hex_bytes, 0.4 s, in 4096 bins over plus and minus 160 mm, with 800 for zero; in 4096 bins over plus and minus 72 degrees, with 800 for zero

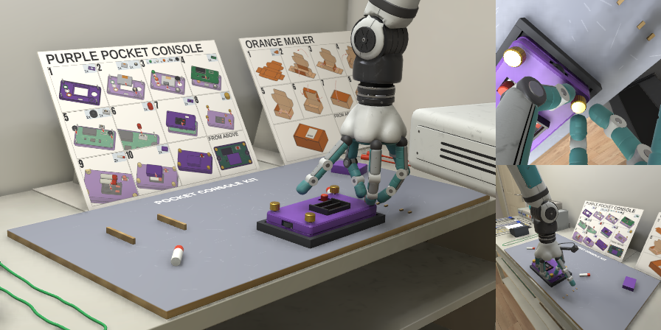R 208 360 1239, 0 100 0, 54 0 -84, 22, tips 0 -19 147, 113 -36 129, 11 16 147, -11 15 147, -111 -36 131. Base. Camera 424, 1 25 97, 100 -2 0

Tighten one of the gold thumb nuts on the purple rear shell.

7FD7FB8217FD80180EE0480081C7FF8008008007F57E780080B7E7800800800800800800800
